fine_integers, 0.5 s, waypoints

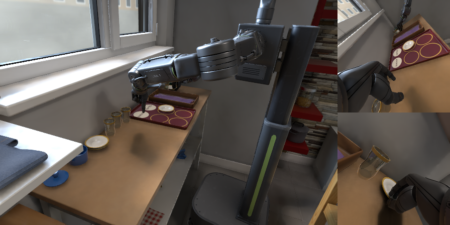R 591 -297 17, 34 -6 -94, 93 -16 35, 8, tips 13 29 104, 18 49 105, 4 51 105, -10 51 102, -23 47 92. L 420 379 151, 0 -1 -100, -62 79 0, 21, tips 13 -16 105, 13 -63 106, 5 -37 63, -8 -34 55, -18 -33 50. Base. Camera -35 1045 514, 40 -81 -43, -88 -47 5
59105,-29706,1667,21802,18372,3212,843,1269,2914,10361,1763,4945,10495,376,5091,10476,-1019,5114,10236,-2303,4675,9194,41971,37921,15147,10226,-29663,82,2099,1303,-1615,10456,1269,-6276,10558,542,-3672,6266,-801,-3386,5519,-1766,-3264,4981,0,0,0

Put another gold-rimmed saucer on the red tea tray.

56843,-30033,1616,21852,18380,3202,0,1351,3218,10254,1754,4786,10434,372,5011,10438,-1007,4909,10147,-2295,4671,9195,41979,37915,15159,10226,-29665,79,2110,1332,-1635,10457,1268,-6281,10556,536,-3665,6198,-803,-3390,5520,-1749,-3264,4994,-1,-4,3
